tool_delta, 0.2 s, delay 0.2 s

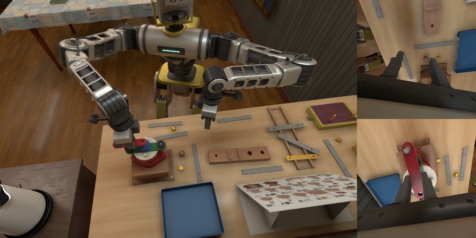R -190 589 318, 0 100 0, -11 0 99, 22. L 90 605 418, 0 100 0, -25 0 -97, 54. Base. Camera 827, -4 82 57, 100 4 0

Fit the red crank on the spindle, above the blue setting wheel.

R500500511500500500490 B500500500
